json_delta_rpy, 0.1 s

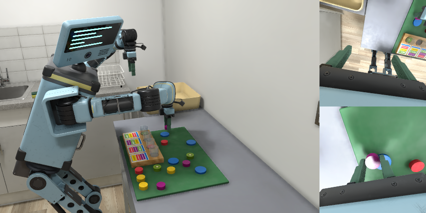R 543 -15 51, 0 0 -100, 5 -100 0, 34. L 398 216 327, 0 0 -100, 0 -100 0, 100. Base. Camera 170 -1415 717, 22 91 -35, 97 -25 -4

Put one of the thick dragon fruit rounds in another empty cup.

{"right": {"position": {"x": -15.0, "y": -10.5, "z": 8.8}, "grip": 0.30}}
